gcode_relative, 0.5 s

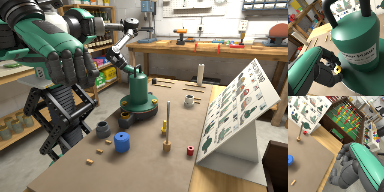R 535 -360 1124, 0 1 -100, 100 7 0, 14, tips 18 26 107, 17 68 108, 7 43 74, -10 41 66, -22 39 60. L 436 114 914, 14 -10 -98, -90 -43 -8, 22, tips 15 -26 124, 25 -63 126, 6 -64 125, -10 -40 64, -21 -39 57. Base. Camera 793 -582 1254, -38 82 -43, 91 41 -3

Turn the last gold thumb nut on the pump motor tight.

T1 G91 G1 X0.0 Y0.0 Z0.0 A0.0 B0.0 C0.0 S14.3
T2 G91 G1 X-0.7 Y0.0 Z0.3 A0.0 B-0.2 C25.3 S2.3
T2 M100 (thumb) 1.4 -16.6 -4.3
T2 M100 (index) -2.2 10.6 -2.7
T2 M100 (middle) 0.0 7.8 -2.5
T2 M100 (ring) 0.0 0.1 -0.8
T2 M100 (little) -0.2 0.0 -0.6
